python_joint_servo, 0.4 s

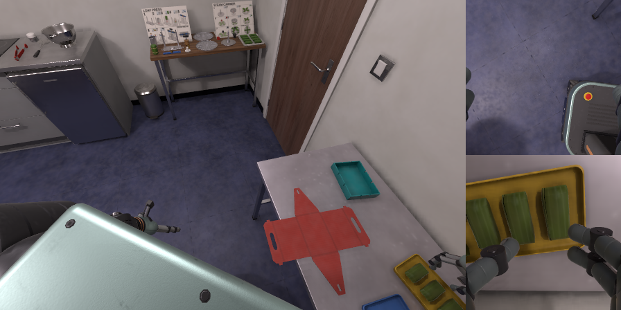R joints 11 45 65 45 -83 -58, 435 -580 912, 0 0 -100, 76 65 0, 45, tips 0 -31 145, 12 30 146, -12 30 146. L joints -61 55 128 5 -45 145, 225 376 900, 37 6 -93, 8 -100 -3, 126, tips 0 75 146, 12 -74 147, -12 -74 146. Torso joints 870. Base. Camera 121 28 1624, 56 23 -79, 38 -92 0
right.servo_j([0.194, 0.792, 1.135, 0.782, -1.451, -1.014])
right.gripper.move(0.045)
right.move_thumb(0.000, -0.031, 0.145)
right.move_index(0.012, 0.030, 0.146)
right.move_middle(-0.012, 0.030, 0.146)
left.servo_j([-1.071, 0.963, 2.231, 0.085, -0.781, 2.532])
left.gripper.move(0.126)
left.move_thumb(0.000, 0.075, 0.146)
left.move_index(0.012, -0.074, 0.147)
left.move_middle(-0.012, -0.074, 0.146)
torso.move(0.870)
base.move(0.000, 0.000, 0.000)

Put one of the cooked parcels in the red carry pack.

right.servo_j([0.258, 0.711, 1.016, 0.698, -1.401, -1.117])
right.gripper.move(0.043)
right.move_thumb(0.000, -0.030, 0.145)
right.move_index(0.012, 0.029, 0.146)
right.move_middle(-0.012, 0.029, 0.146)
left.move_middle(-0.012, -0.074, 0.147)
